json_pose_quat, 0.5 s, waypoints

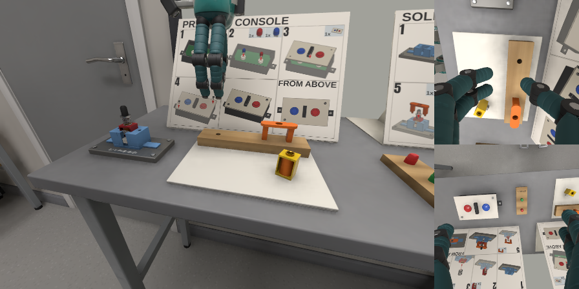R 402 -309 375, 0 0 -100, 0 100 0, 126, tips 0 -75 146, 12 74 147, -12 74 147. L 496 98 129, -4 0 -100, 100 1 -4, 33, tips 0 26 145, 12 -24 147, -12 -25 147. Base. Head 14 28. Camera 196 22 178, 86 21 -47, 24 -97 0
{"right": {"position": [0.402, -0.309, 0.375], "rotation": [0.001, 0.001, 1.000, 0.000], "gripper": 0.126, "thumb": [0.000, -0.075, 0.146], "index": [0.012, 0.074, 0.147], "middle": [-0.012, 0.074, 0.147]}, "left": {"position": [0.496, 0.098, 0.129], "rotation": [0.014, -0.704, -0.710, 0.013], "gripper": 0.033, "thumb": [0.000, 0.026, 0.145], "index": [0.012, -0.024, 0.147], "middle": [-0.012, -0.025, 0.147]}, "base": [0.000, 0.000, 0.000], "head": [0.240, 0.491]}

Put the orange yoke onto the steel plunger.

{"left": {"position": [0.516, -0.007, 0.115], "rotation": [0.006, -0.701, -0.713, 0.006], "index": [0.012, -0.025, 0.146]}}
